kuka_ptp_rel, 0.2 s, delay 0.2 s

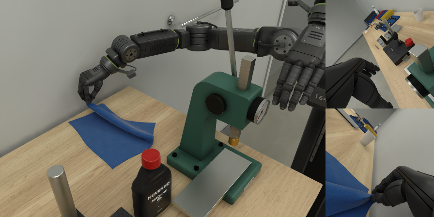R joints 16 80 -7 78 69 -42 5, 536 -636 967, 27 -18 -95, 93 -21 31, 0, tips 14 33 105, 19 42 105, 4 41 106, -10 38 103, -24 40 92. L joints 145 6 -108 85 110 -77 74, 470 -67 1217, 0 0 -100, -100 0 0, 81, tips 13 10 103, 18 -89 104, 3 -90 105, -11 -90 102, -24 -88 86. Torso joints 667. Camera 964 60 1513, -60 -53 -60, -66 75 0

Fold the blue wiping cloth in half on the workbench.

R: PTP_REL {A1 -0.12, A2 0.03, A3 0.03, A4 0.05, A5 -0.18, A6 0.26, A7 -0.01}
